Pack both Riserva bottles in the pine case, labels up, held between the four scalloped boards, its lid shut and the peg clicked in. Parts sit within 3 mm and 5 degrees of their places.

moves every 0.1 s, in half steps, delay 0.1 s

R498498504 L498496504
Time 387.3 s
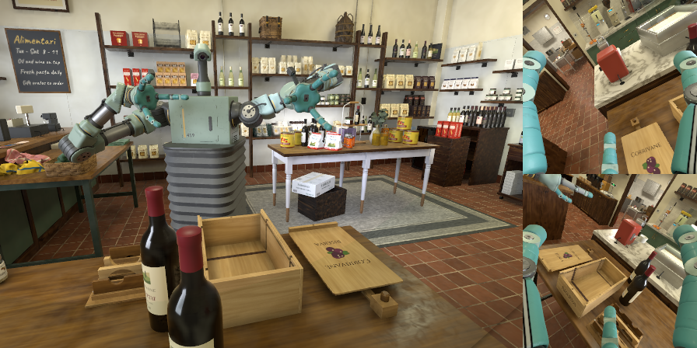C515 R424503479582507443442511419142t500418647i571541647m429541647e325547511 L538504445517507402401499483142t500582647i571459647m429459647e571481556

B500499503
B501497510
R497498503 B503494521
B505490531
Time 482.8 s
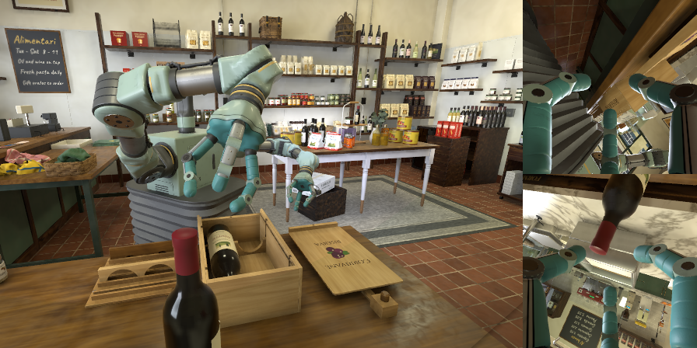C515 R486534342477571434595500468062t500461646i533519646m466520646e430503394 L537605511471557423587481454049t500533647i528483646m472484647e527565622

R496538495499504498500 Lm504502500
R494554487 Lt500495500i496502500m504502500
R490566474500504500500 Lt500495500i496503500m504502500
R487572464 Lt500495500m504502500
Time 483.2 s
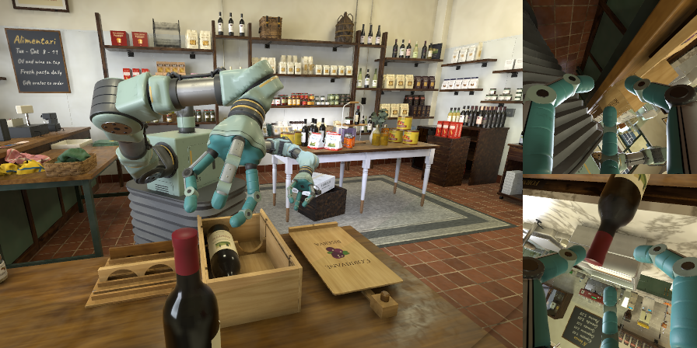C515 R485544340476571434594500466062t500461646i533519646m466520646e429508390 L537605511471557423587481454036t500525647i523487646m477487647e527565622

R483566456 Lt500495500i496502500m504503500
R479558455 Lt500495500i496502500m504503500
R481544460 L497498500t500495500i496502500m504503500
R485534468t500504500i497498500m503498500 Lt500495500i496502500m505502500
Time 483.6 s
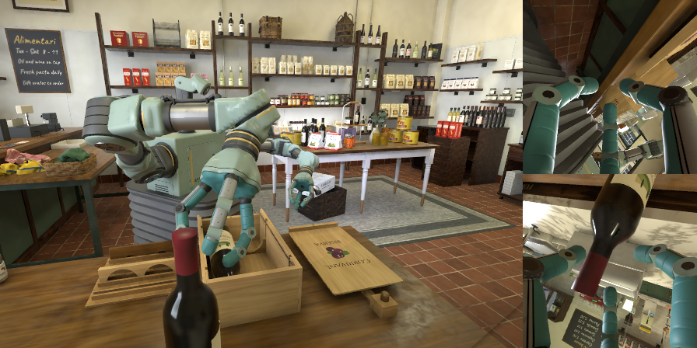C515 R482553333475571434594500465062t500461646i533519646m466520646e427515386 L537605511471557423587481454026t500520647i519489646m481490647e527565622

R489522478i496498500m504497500 Lt500495500i496502500m505502500
R493514485t500504500 Lt500495500i496502500m505502500
Rt500504500i496498500m504498500 Lt500495500i496503500m505503500
Rt500504500i497498500m504498500 Lt500495500i496503500m505503500
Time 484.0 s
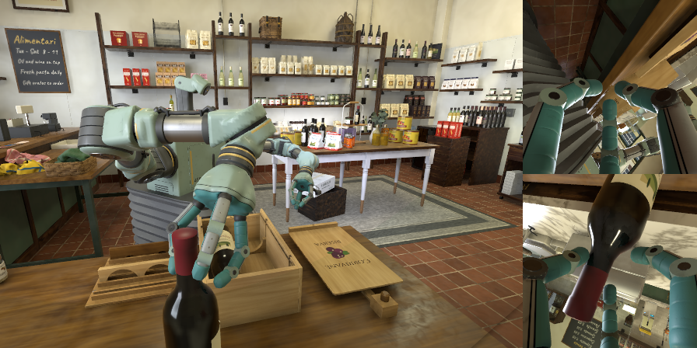C515 R481556329476571434594500465052t500466646i529517646m470517646e427518384 L537605511471557423587481454014t500513647i515491647m487492647e527565621

Rt500499500i497498500m504498500 Lt500495500i496503500m505503500
Ri497498500m504498500 Lt500495500i496502500m505503500
Ri497498500m504498500 Lt500495500i496502500m505503500
Ri497498500m504498500 Lt500495500i496502500m505503500
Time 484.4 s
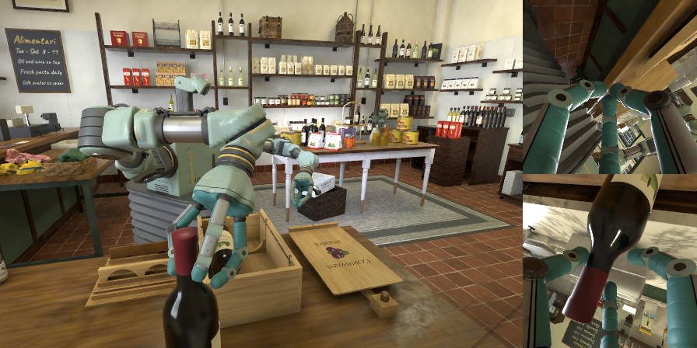C515 R481556329476571434594500465046t500464646i525515646m476514646e427518384 L537605511471557423587481454002t500507647i510494647m493495648e527565621

Ri497498500m504498500 Li496503500m504503499
Ri497498500m504498500 Li495503500
Ri497498500m504497500 Li498501499m504503498
Ri497498500m504497500 Lt500494497i495503497m507505496
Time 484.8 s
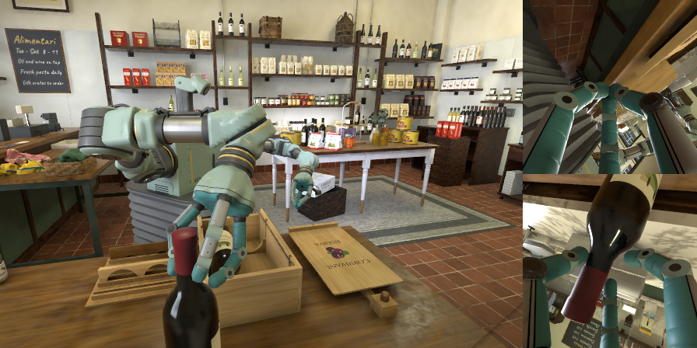C515 R481556329476571434594500465041t500464646i522513646m480512646e427518384 L537605511471557423587481454000t500507648i508495648m493495648e527565621

Ri497498500m504497500
Ri497498500m504498500 Li495503497m507505496
Ri497498500m504498500 Lm507505496
Ri497498500m504498500
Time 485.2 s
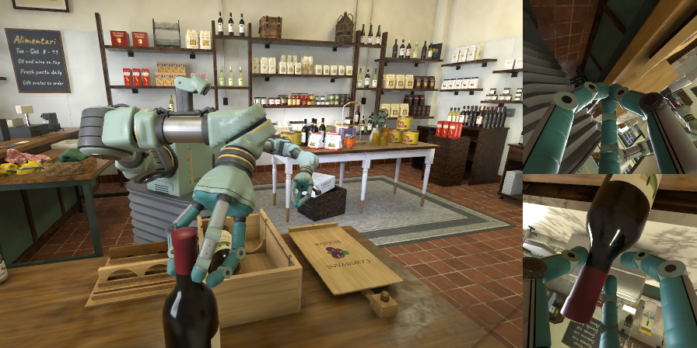C515 R481556329476571434594500465034t500464647i518510646m485509647e427518384 L537605511471557423587481454000t500506648i507496647m494496648e527565621

Ri496498500m504498500
Rt500501500m504498500
Rt500501500i496498500m504497500 Lt500495497
Rt500501500i496498500m504497500 Lm507504496
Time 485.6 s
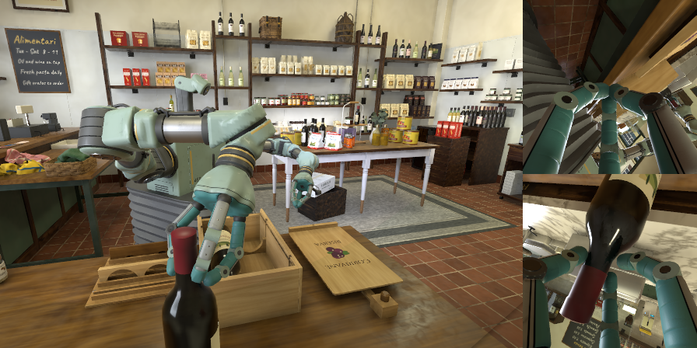C515 R481556330476571434594500465028t500463647i514508646m489506647e427518384 L537605511471557423587481454000t500506647i507496647m494495648e527565621

Rt500501500m504497500
Ri496498500m505497500 Lt500496497m506504496
Rt500501500m503498500
Ri496498500m500500499
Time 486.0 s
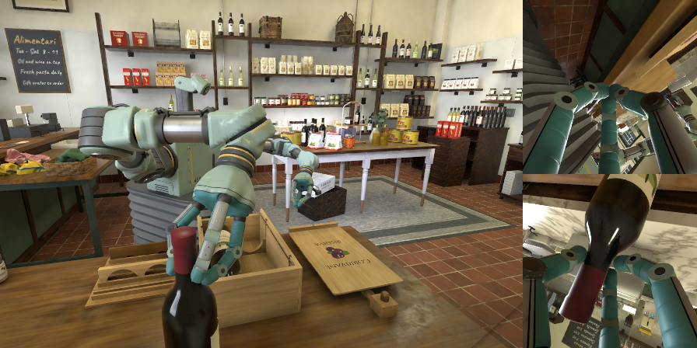C515 R481556330476571434594500465023t500462647i511506646m493504647e427518384 L537605511471557423587481454000t500507647i507496647m494496648e527565621

Ri496498500
Ri496498500
R497496500i496497500 Lm506503497
R497490500i499499500
